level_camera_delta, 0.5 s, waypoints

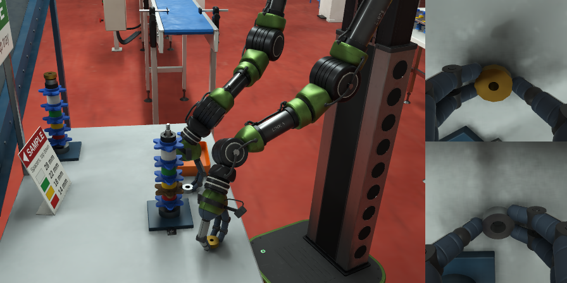R -56 791 1223, 3 99 -13, 97 0 24, 24, tips 0 -21 145, 12 20 146, -12 21 146. L 21 790 968, 0 100 0, -52 0 -85, 30, tips 0 24 144, 12 -23 146, -12 -24 146. Base. Camera 809, 1 46 89, 100 -3 0

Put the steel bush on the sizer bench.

R500500500500500500505t500497500i500503500m500503500 L500500500500500500505t500503500i500497500m500497500 B500500500
